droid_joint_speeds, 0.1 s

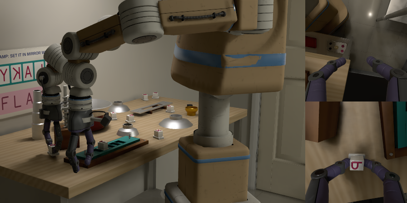R joints 79 -11 -135 23 -58 32 24, 501 -158 813, 0 0 -100, -40 92 0, 21, tips 0 -18 145, 0 20 146. L joints 90 12 -111 72 -69 5 26, 442 173 867, 0 0 -100, 58 81 0, 41, tips 0 29 146, 0 -28 146. Torso joints 545. Base. Camera 562 1331 1280, -25 -94 -21, -97 26 1

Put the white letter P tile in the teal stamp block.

[0.12, 0.62, 1.15, 1.28, -0.57, -1.18, 0.04, 0.95, 0.000, 0.000, 0.000, 0.000, 0.000, 0.000, 0.00, 0.01, 0.00, 0.01, 0.00, 0.00, 0.00, 0.68, 0.000, 0.000, 0.000, 0.000, 0.000, 0.000, 0.000, 0.000, 0.000, 0.00]
